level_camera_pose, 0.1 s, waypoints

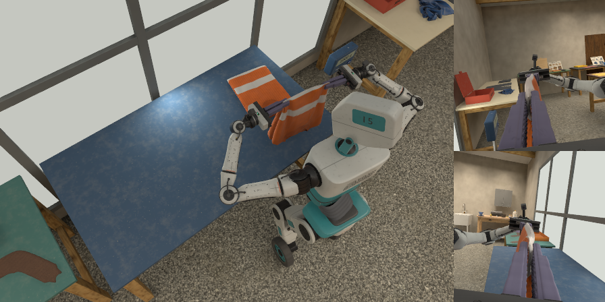R 508 1292 1097, -89 -7 -44, -44 4 89, 7. L 306 1288 988, 86 -7 50, 50 -3 -87, 7. Base. Camera 1684, 2 87 49, 100 -3 0
R627823524411493456456504589007 L577822497586493550550497413007 B500500500

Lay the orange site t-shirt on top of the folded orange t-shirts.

R627823524410494456456504590005 L577822497586494551551497414006 B584500499
